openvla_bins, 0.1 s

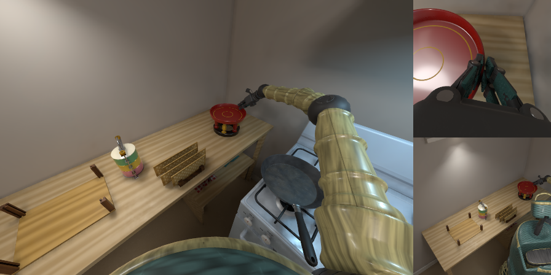R 279 -253 1115, -46 25 85, 84 -18 51, 8. Base. Head -8 40. Camera 701, 0 -76 -64

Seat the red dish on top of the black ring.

128 128 128 128 128 128 0 128 128 128 128 128
